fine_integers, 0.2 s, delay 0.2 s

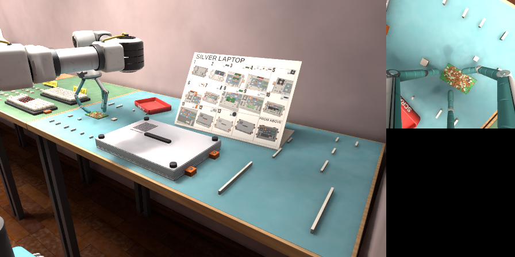R 537 -19 24, -2 -12 -99, 10 99 -12, 64, tips 0 -39 189, 34 19 189, -33 19 189. Base. Camera -230 -952 418, 79 48 -39, 51 -86 -1
53710,-1937,2360,-1567,-31212,1926,6431,0,-3855,18861,3356,1908,18893,-3333,1930,18887,0,0,0

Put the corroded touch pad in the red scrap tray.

53781,-1944,1790,-1638,-31241,1889,6385,0,-3851,18865,3334,1915,18867,-3265,1866,18806,2,17,2
